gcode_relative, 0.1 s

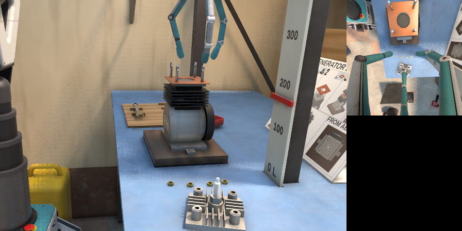R 596 -317 1047, 0 0 -100, 89 -46 0, 78, tips 0 -44 199, 39 22 199, -41 23 200. Camera 443 -1052 1121, 13 95 -29, 99 -12 5

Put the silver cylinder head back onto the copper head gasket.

G91 G1 X0.2 Y-20.9 Z-11.9 A0.1 B-0.1 C-1.3 S57.2
M100 (thumb) 0.0 3.6 0.0
M100 (index) -3.1 -1.8 0.0
M100 (middle) 3.0 -1.8 0.0
